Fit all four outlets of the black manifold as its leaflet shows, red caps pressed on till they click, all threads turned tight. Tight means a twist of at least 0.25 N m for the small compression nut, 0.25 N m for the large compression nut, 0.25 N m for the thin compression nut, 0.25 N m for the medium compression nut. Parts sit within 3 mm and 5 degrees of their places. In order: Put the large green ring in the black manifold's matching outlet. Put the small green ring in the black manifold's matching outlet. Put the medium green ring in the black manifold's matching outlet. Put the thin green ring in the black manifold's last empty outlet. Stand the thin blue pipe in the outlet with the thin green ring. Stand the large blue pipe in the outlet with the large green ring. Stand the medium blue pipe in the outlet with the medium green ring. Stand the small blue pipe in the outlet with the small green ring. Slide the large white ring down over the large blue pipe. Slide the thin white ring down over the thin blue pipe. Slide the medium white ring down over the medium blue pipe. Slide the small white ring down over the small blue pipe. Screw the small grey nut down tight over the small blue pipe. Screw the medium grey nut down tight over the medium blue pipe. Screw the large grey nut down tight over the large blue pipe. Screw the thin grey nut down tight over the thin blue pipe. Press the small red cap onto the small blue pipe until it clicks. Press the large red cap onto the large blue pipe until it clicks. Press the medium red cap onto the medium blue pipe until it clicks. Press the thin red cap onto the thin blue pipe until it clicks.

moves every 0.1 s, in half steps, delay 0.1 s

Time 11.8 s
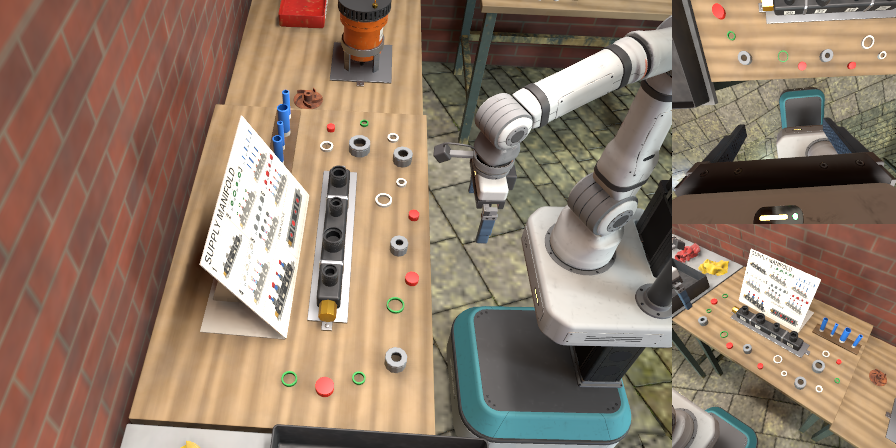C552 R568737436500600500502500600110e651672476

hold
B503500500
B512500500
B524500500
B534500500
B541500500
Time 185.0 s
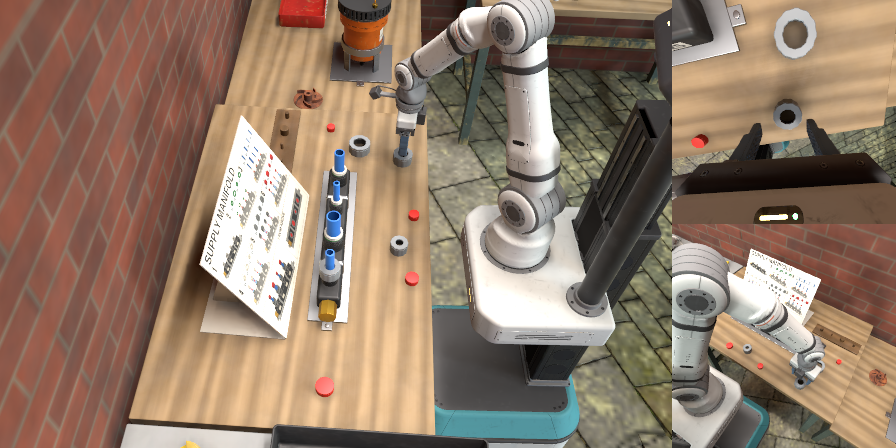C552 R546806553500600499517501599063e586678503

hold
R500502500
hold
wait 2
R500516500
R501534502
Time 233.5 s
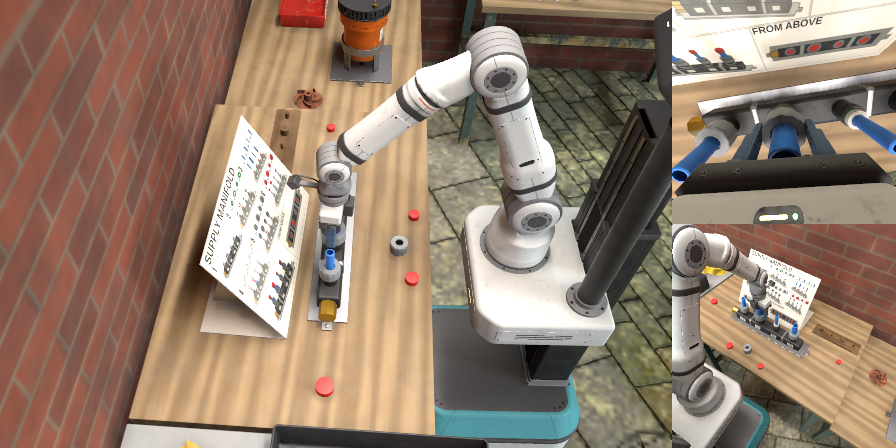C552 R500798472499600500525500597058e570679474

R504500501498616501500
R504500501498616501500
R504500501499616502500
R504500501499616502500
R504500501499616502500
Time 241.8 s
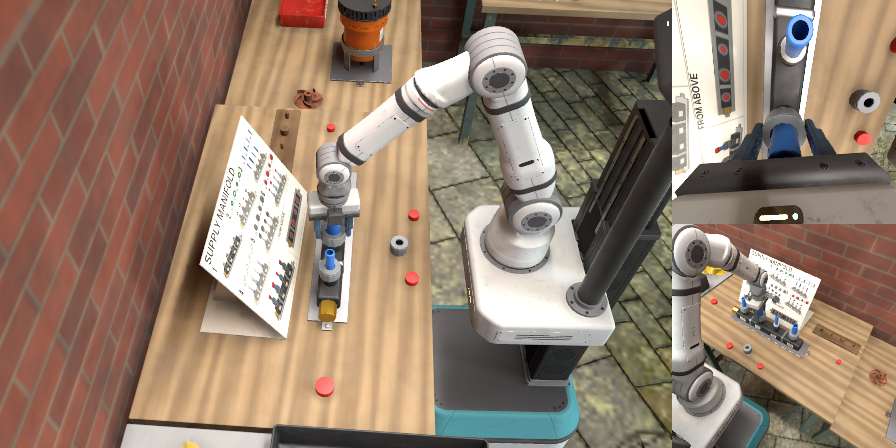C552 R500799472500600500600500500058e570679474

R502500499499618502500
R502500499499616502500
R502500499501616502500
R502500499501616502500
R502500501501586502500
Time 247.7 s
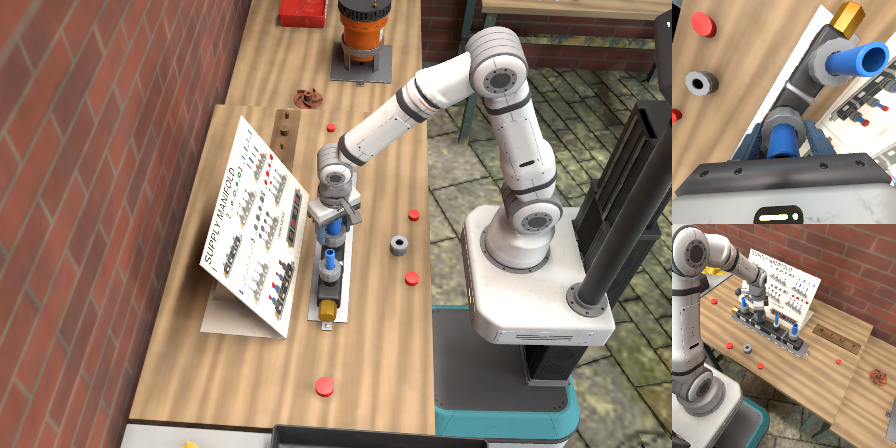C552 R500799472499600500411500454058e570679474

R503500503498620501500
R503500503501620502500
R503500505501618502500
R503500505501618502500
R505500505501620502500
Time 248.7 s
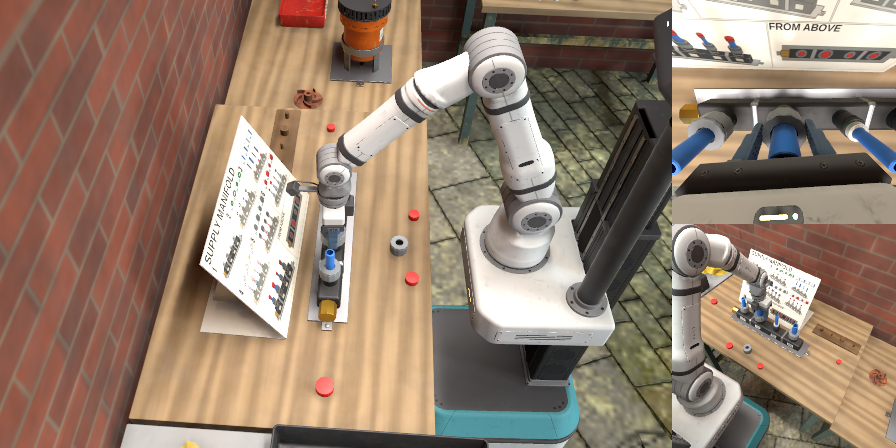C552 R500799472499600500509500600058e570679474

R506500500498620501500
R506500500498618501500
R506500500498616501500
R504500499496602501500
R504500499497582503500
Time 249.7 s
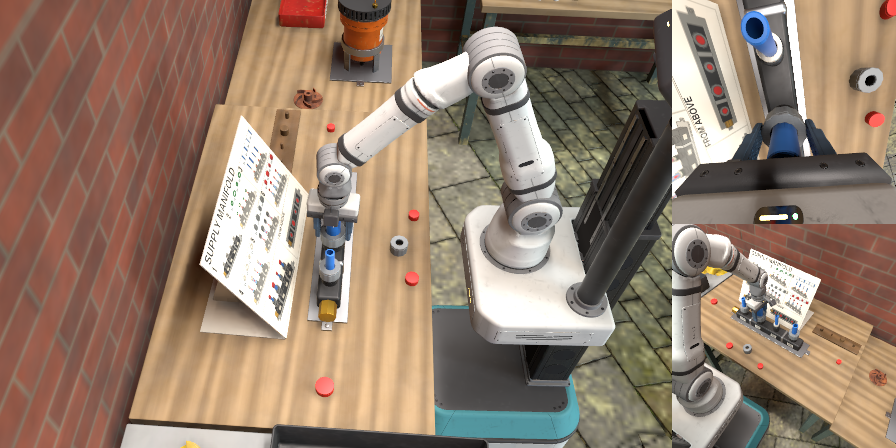C552 R500800472500600500599500483058e569679474

hold
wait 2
R501500502500502500500
R501500502500512500500
R501500502500522500500
R501500502500518500500
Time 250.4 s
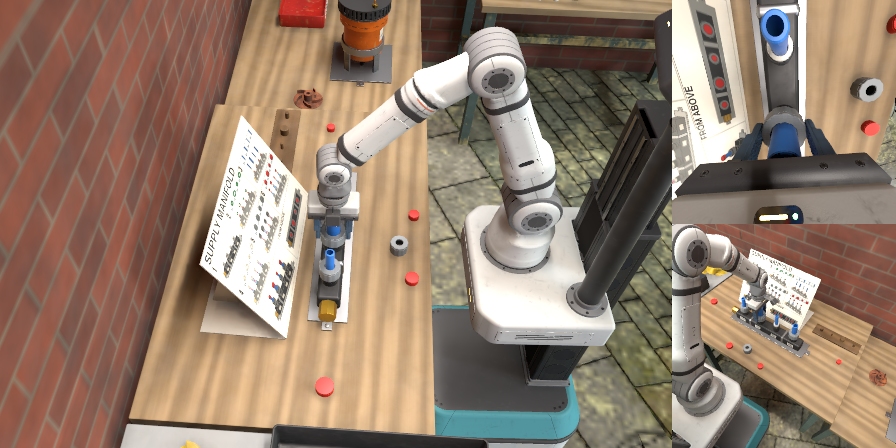C552 R500800472500600500600500495057e569679474

hold
hold
R501500502500514500500
R501500502500524500500
R500500500500520500500
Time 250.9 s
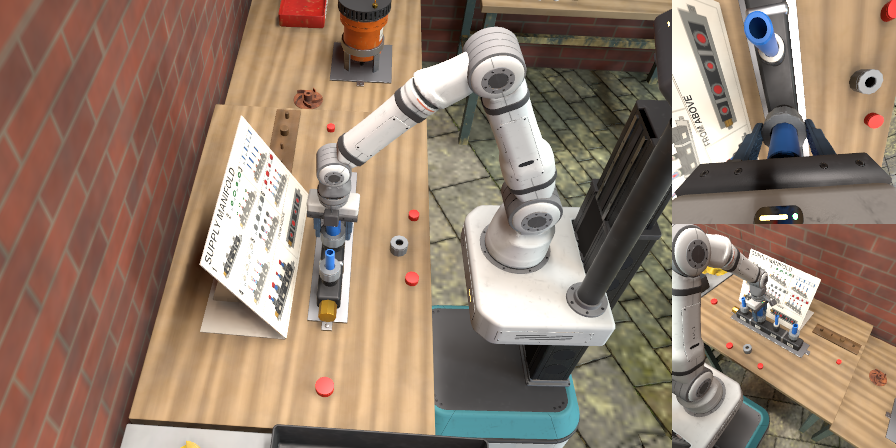C552 R500800472500600500599500485058e569679474

R502500499501512502500
hold
hold
R500500500500504500510
hold
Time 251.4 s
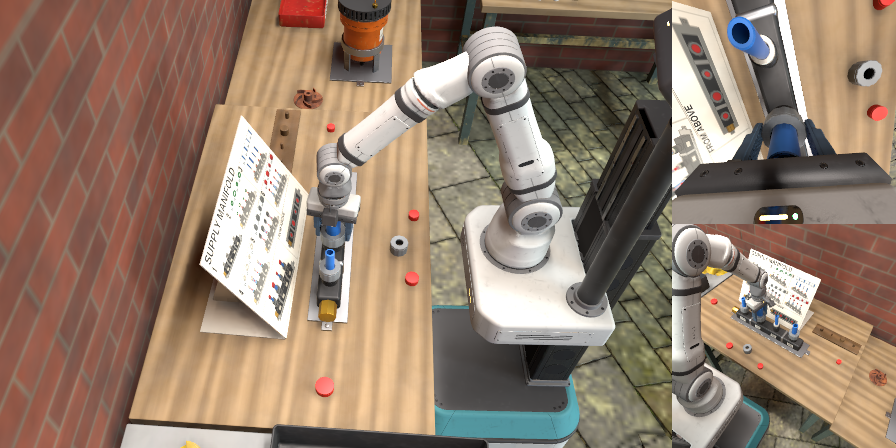C552 R500800472500600500597500478058e569679474

hold
hold
R500496500
R500484500
R500470500500498500500
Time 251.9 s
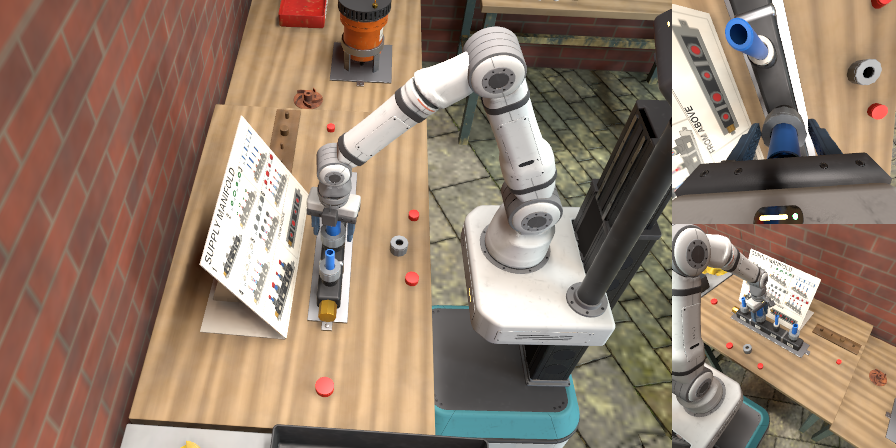C552 R500799472500600500597500476068e569679474

R500450500500488500500
R500434500500478500500
R500424500500468500500
R505422503500464500500
R530428511500462500500
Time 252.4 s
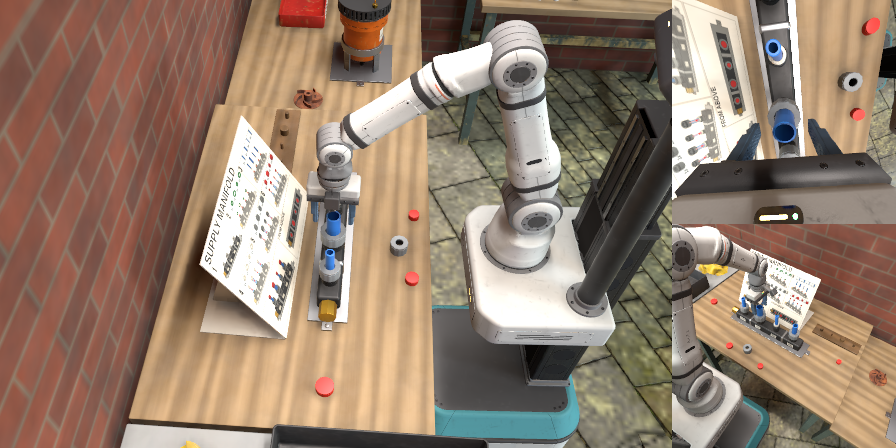C552 R500784472499600500600501494068e578676474

R559438522500460500500
R575464528500460500500
R573490527501462498500
R548510519501466498500
R525518510499472498500
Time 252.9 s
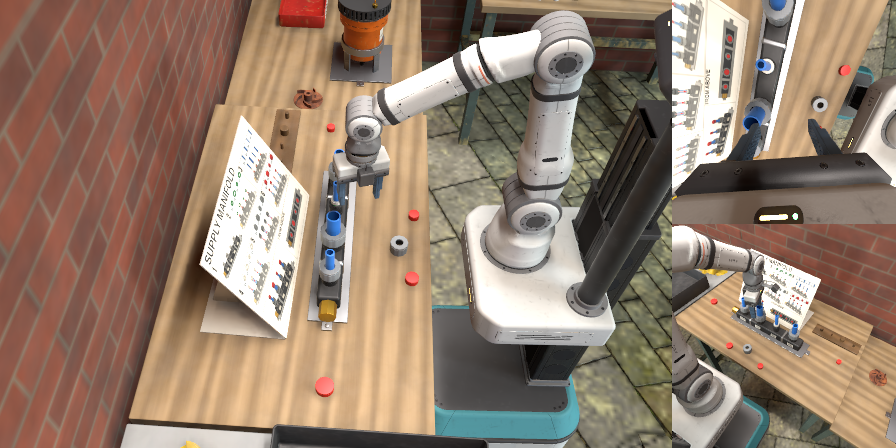C552 R515774478499600500596501529068e597672475

R510514506499482498500
hold
R500500500
hold
B499500500
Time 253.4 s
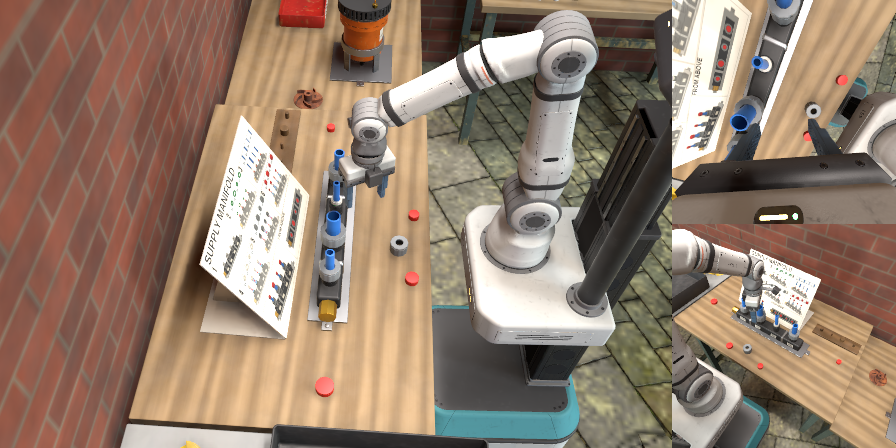C552 R517776479500600500592500539068e598672476

B492500500
B480500500
B467500500
B460500500
B460500500
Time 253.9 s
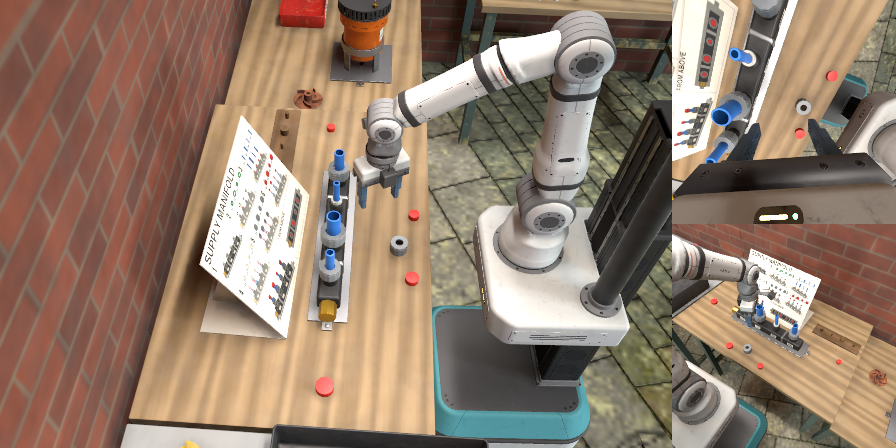C552 R527776479500600500592500539068e606672475

B467500500
B478500500
hold
hold
hold
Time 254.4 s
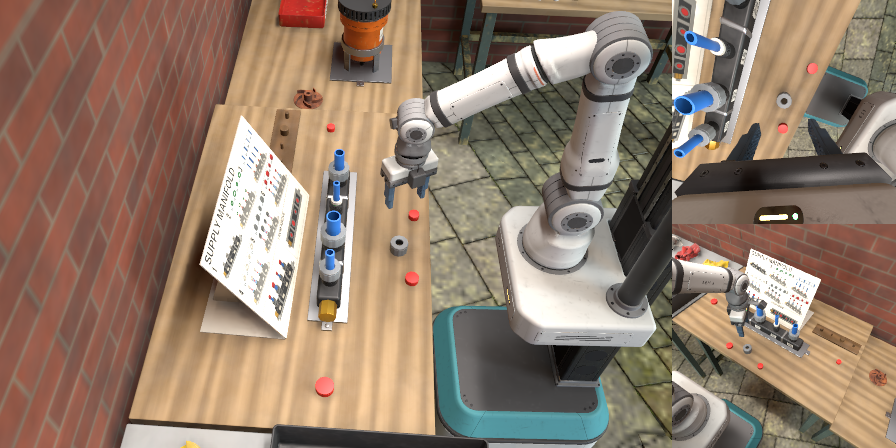C552 R539776479500600500592500539068e620672475

hold
hold
hold
hold
hold
R500510500500490500487
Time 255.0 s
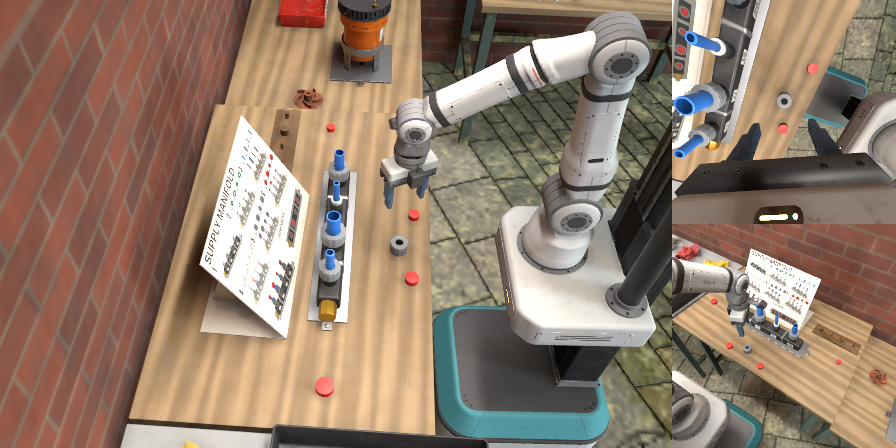C552 R539776479500600500592500539068e620672475

R500522500500480500500
R500536500500472500500
R502546499500468500500
R502556499500466500500
R502562499500466500500
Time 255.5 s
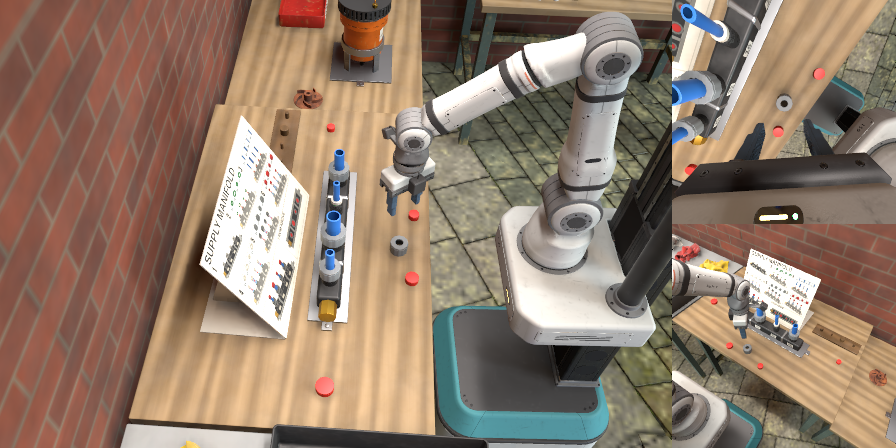C552 R539783479500600500583500555055e616673475

R502564499500466500500
R502562499500466500500
R502556499500466500500
R500548500500466500500
R500538500500466500500
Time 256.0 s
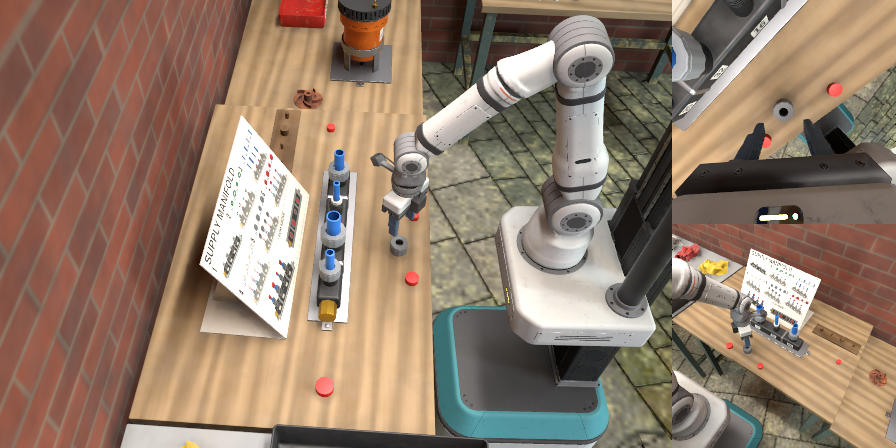C552 R540799478500600500562500578055e605675476

R501530502500466500500
R501522502500470500500
R500514500500476500500
R502506499500486500500
R502502499
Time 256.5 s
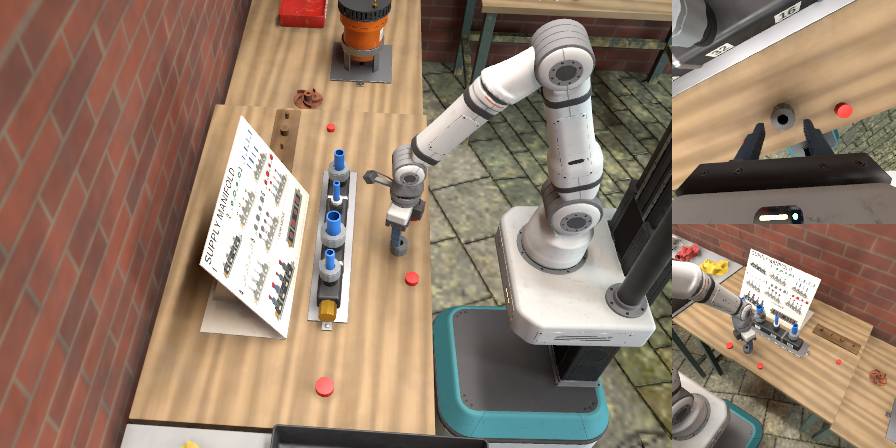C552 R539807479500600500538500593055e598677476

hold
hold
hold
R499516498
R501534498
R501544498
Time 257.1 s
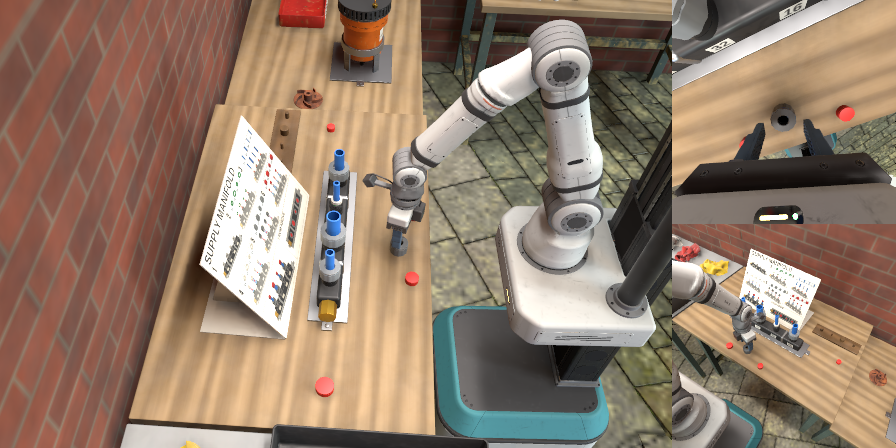C552 R540809478500600500536500593055e597677476

R500540500
R500534500
R500526500
R502514499
hold
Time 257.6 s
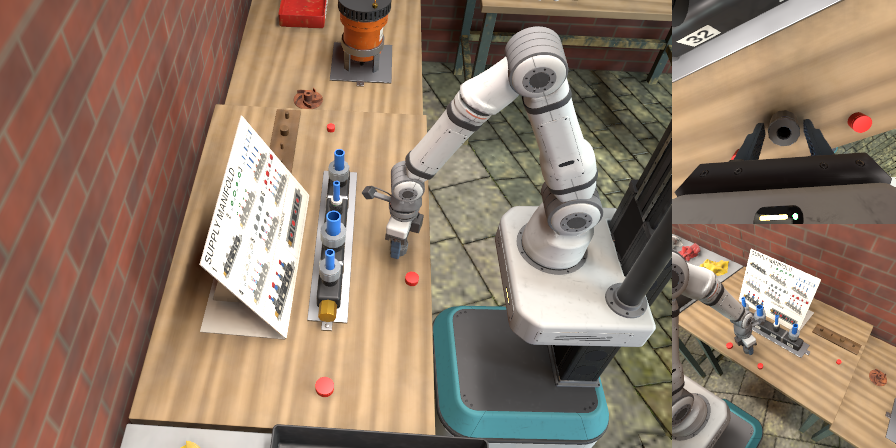C552 R540819478500600500536500593055e588681476

hold
hold
hold
R500498500500500500482
hold
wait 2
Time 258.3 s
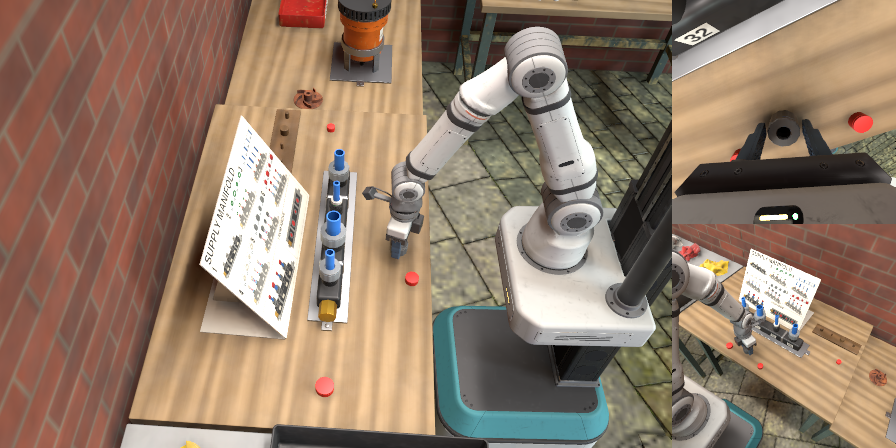C552 R540819478500600500536500593047e588681476

hold
hold
R500490500500494500494
R498470501500484500500
R497442503500476500500
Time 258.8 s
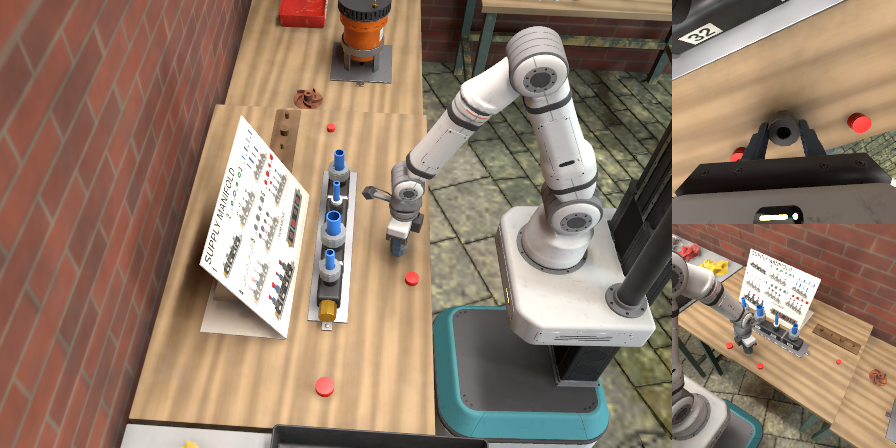C552 R540817478500600500533500595042e589681476

R491418506500470500500
R482406509500466500500
R472404513500466500500
R460410521500466500500
R447418526500466500500
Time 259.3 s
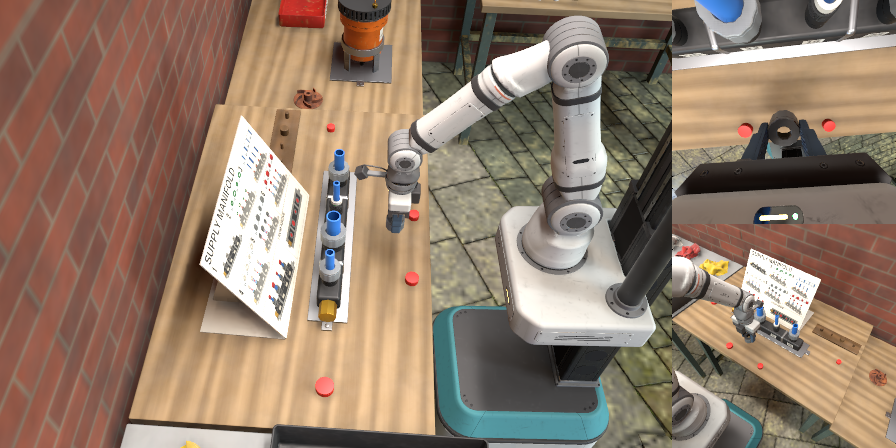C552 R535795481500600500505500600042e604675476

R434430534500466500500
R423442538500464500500
R418452542500464500500
R416458542500466500500
R419466539502466501500
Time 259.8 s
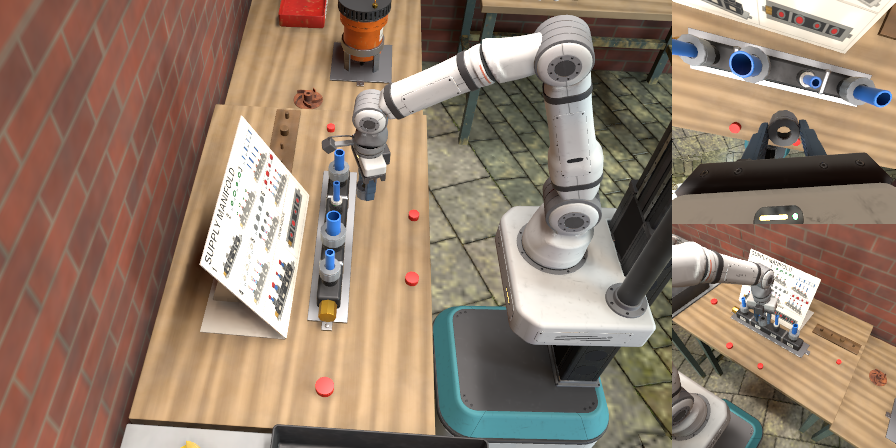C552 R516778490500600499472501596042e599676479

R429476535502466501500
R445490527500468500500
R465502517500472500500
R484508508501480502500
R495504503
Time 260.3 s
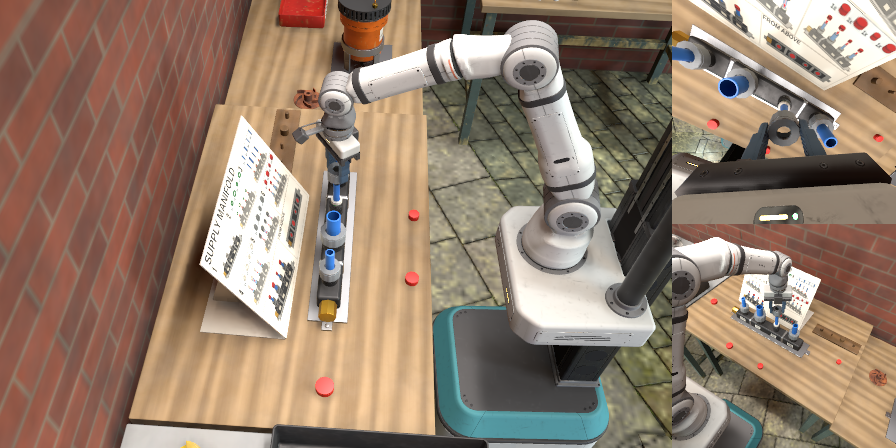C552 R502774497500600500446500584042e587682482

R501502502500498500500
R500500500
hold
hold
hold
R504520499
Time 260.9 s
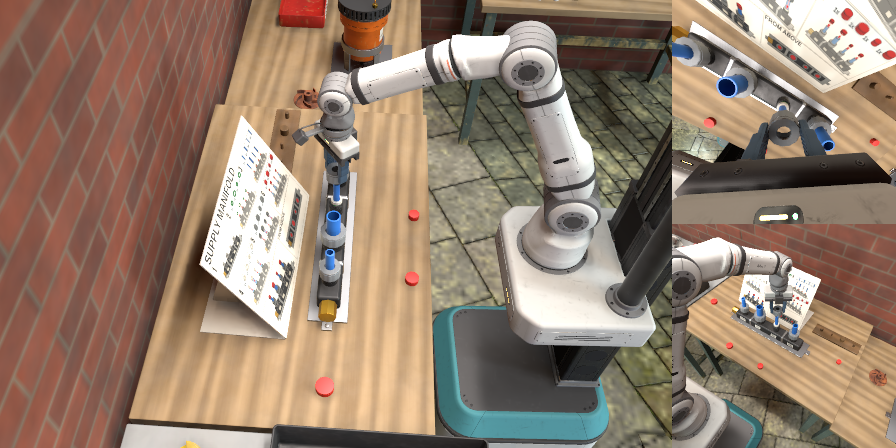C552 R501775497500600500445500583042e586682482

R506538498
R504548499
R500542500
R500536500
R502530499
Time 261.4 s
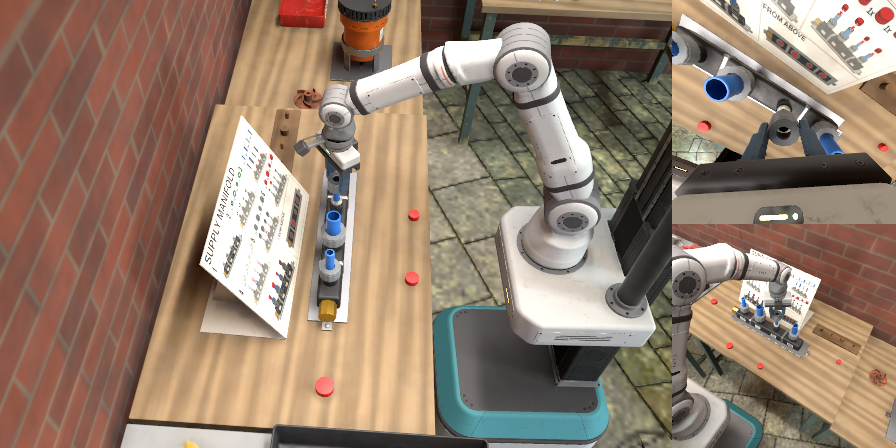C552 R502784497500600500445500583042e584683483

R502538499
R500548500
R500548500
R500536500
R502518499
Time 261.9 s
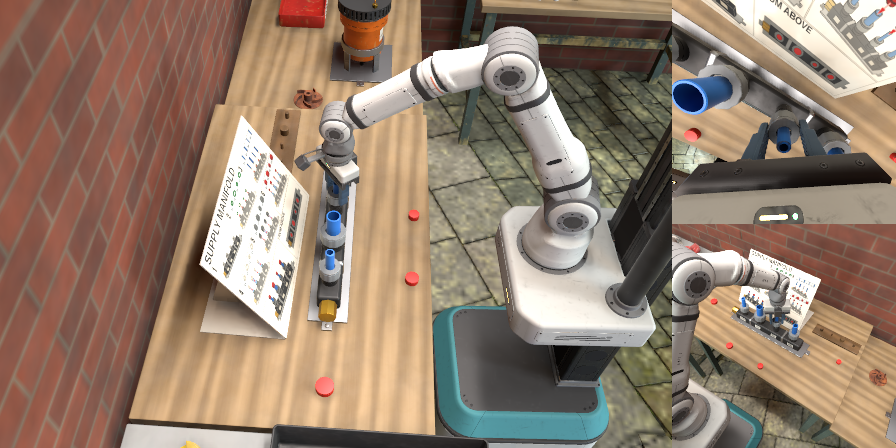C552 R502795497500600500445500583042e579686484

R500506500
hold
hold
hold
R501502498500546500500
R501502498498590501500
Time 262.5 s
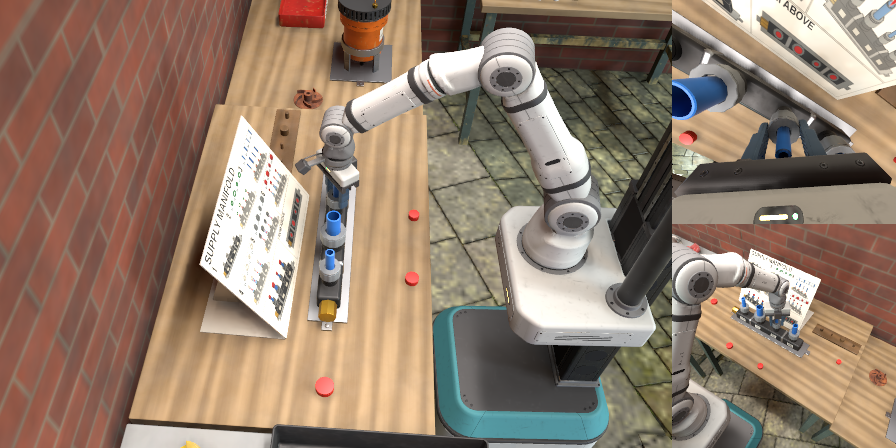C552 R502797497500600500447500585042e578687484

R501502498498610501500
R500502500500614500500
R500502500500614500500
R500502500498614501500
R501502502498614501500
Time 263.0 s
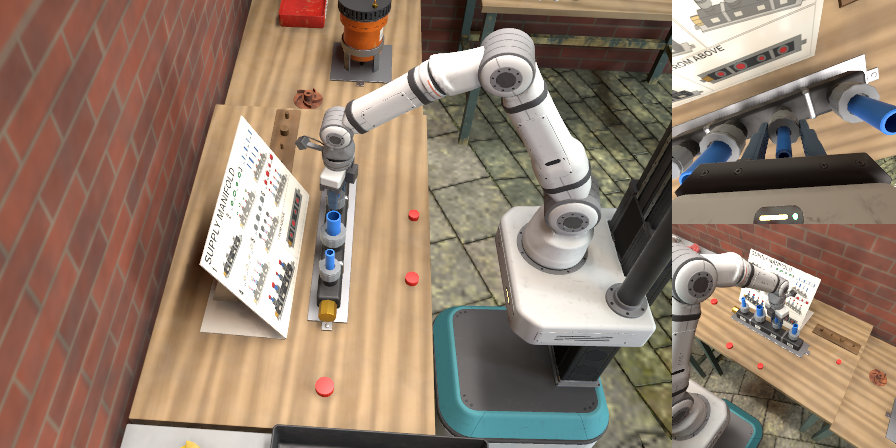C552 R502797497500600500542500591042e578687484

R501502502500614500500
R501502502500614500500
R503502503498614501500
R503502503498614501500
R503502503500614500500
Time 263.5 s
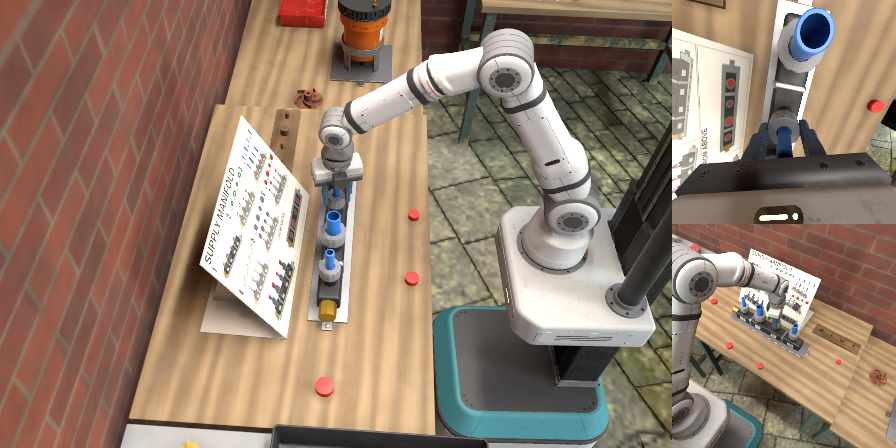C552 R502797497500600500599500511042e578687484

R503502503500614500500
R505502503500614500500
R505502503500616500500
R507502502500616500500
R507502502500614500500
